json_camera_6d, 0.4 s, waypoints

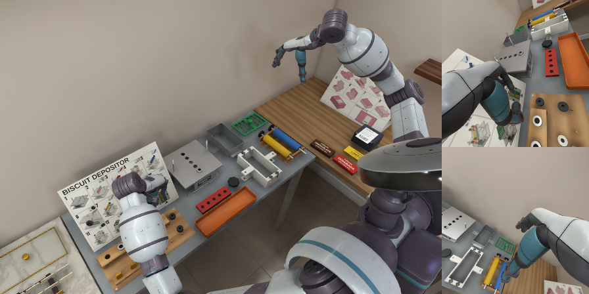R 277 -310 1207, -4 68 73, -65 -57 50, 119, tips 21 -14 152, 30 130 154, 6 130 155. L -261 220 1259, 1 71 71, -33 67 -67, 21, tips 25 -29 134, 25 -87 135, 8 -54 92. Base. Camera 2052, 4 -68 -73
{"right": {"position": [0.277, -0.310, 1.207], "rotation": [-0.755, 0.458, -0.470, -0.655, -0.571, 0.495], "gripper": 0.119, "thumb": [0.021, -0.014, 0.152], "index": [0.030, 0.130, 0.154], "middle": [0.006, 0.130, 0.155]}, "left": {"position": [-0.261, 0.220, 1.259], "rotation": [0.945, 0.226, -0.237, -0.327, 0.671, -0.666], "gripper": 0.021, "thumb": [0.025, -0.029, 0.134], "index": [0.025, -0.087, 0.135], "middle": [0.008, -0.054, 0.092]}, "base": [0.000, 0.000, 0.000]}

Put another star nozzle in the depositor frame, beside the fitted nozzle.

{"right": {"position": [0.278, -0.310, 1.207], "rotation": [-0.755, 0.458, -0.469, -0.655, -0.571, 0.496], "gripper": 0.119, "thumb": [0.021, -0.014, 0.152], "index": [0.030, 0.130, 0.154], "middle": [0.006, 0.130, 0.155]}, "left": {"position": [-0.354, 0.311, 1.187], "rotation": [0.944, 0.250, -0.213, -0.328, 0.677, -0.658], "gripper": 0.021, "thumb": [0.024, -0.029, 0.133], "index": [0.025, -0.086, 0.135], "middle": [0.009, -0.054, 0.092]}, "base": [0.000, 0.000, 0.000]}
